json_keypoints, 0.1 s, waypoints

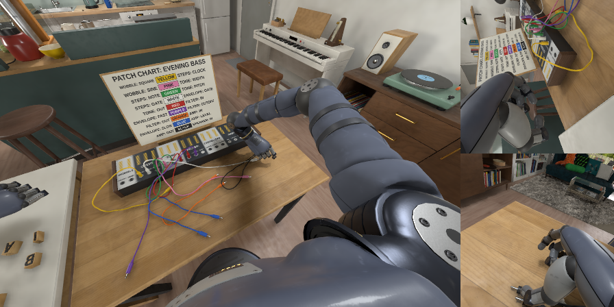R 479 -362 42, -1 -43 -90, -95 -27 14, 46, tips 15 6 121, 15 88 122, 6 44 74, -10 40 66, -21 39 60. L 505 440 176, 70 12 -70, -18 98 0, 10, tips 17 -29 107, 17 -65 107, 6 -43 74, -10 -40 66, -21 -40 59. Base. Camera 120 -28 606, 58 -24 -78, -38 -93 0
{"right": {"points": [480.5, -310.0, 150.1, 510.1, -352.9, 37.1, 447.6, -370.3, 46.4], "thumb": [15.0, 5.6, 121.3], "index": [14.9, 88.3, 122.2], "middle": [6.0, 43.9, 74.2], "ring": [-9.7, 40.2, 66.0], "little": [-21.1, 38.9, 59.7]}, "left": {"points": [421.5, 425.2, 260.0, 502.8, 455.0, 175.5, 508.2, 425.3, 175.6], "thumb": [17.0, -29.1, 106.6], "index": [17.5, -65.2, 107.5], "middle": [6.1, -43.4, 74.1], "ring": [-10.3, -40.1, 65.9], "little": [-21.3, -39.6, 59.1]}, "base": [0.0, 0.0, 0.000]}

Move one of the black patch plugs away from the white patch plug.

{"right": {"points": [478.3, -312.5, 134.5, 507.8, -354.1, 21.1, 445.5, -371.5, 30.0], "thumb": [15.1, 5.5, 121.2], "index": [15.3, 87.9, 122.6], "middle": [6.0, 43.9, 74.3], "ring": [-9.7, 40.3, 66.1], "little": [-20.9, 38.8, 59.7]}, "left": {"points": [421.6, 424.6, 259.4, 503.1, 454.1, 175.0, 508.4, 424.1, 175.1], "thumb": [17.1, -29.1, 106.6], "index": [17.3, -64.8, 107.3], "middle": [6.1, -43.5, 74.3], "ring": [-10.3, -40.0, 65.8], "little": [-21.3, -39.6, 58.4]}}
